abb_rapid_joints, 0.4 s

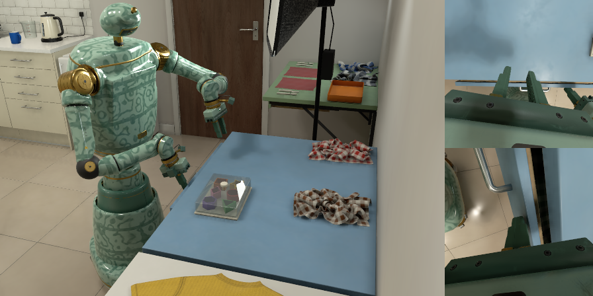R joints 27 22 -56 110 46 -97 -14, 406 -55 736, 33 19 -92, 91 20 37, 0. L joints 64 37 -64 120 98 -130 117, 459 160 906, 26 5 -96, 2 -100 -5, 30. Torso joints 302. Base. Camera 1338 -1298 1638, -47 77 -43, 86 51 -2
T_ROB_R: MoveAbsJ [26.8,22.2,-56.5,109.9,45.8,-97.2,-13.8], vmax, fine, tool0;
T_ROB_R: g_MoveTo 0.0;
T_ROB_L: MoveAbsJ [63.7,37.3,-64.1,119.9,98.5,-130.1,116.7], vmax, fine, tool0;
T_ROB_L: g_MoveTo 30.2;
Set_torso [301.6];
Set_base [0.0,0.0,0.0];

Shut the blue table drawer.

T_ROB_R: MoveAbsJ [28.4,21.0,-56.6,108.5,43.4,-95.9,-14.6], vmax, fine, tool0;
T_ROB_L: MoveAbsJ [63.6,37.4,-64.0,119.8,98.3,-129.9,116.4], vmax, fine, tool0;
